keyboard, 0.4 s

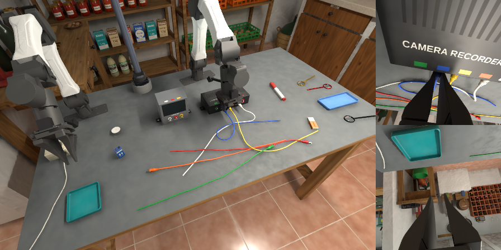R -363 445 294, 32 64 -69, 90 3 44, 19. L 125 561 608, 9 96 -25, 94 0 33, 10. Camera 599, -4 73 68, 100 6 0

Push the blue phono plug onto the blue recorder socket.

L> a1 w3 x10
